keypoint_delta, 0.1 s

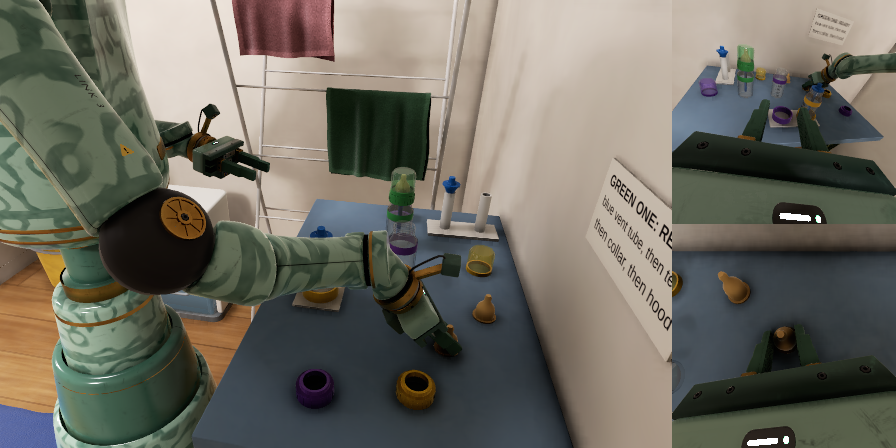R 184 480 505, 65 76 10, 15 0 -99, 30. L -157 330 825, 89 16 -42, -43 0 -90, 40. Base. Camera 502, 1 48 88, 100 -2 0

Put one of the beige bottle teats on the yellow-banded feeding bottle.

R500494500501501496500501504 L500500500500500500500500500 B500500500
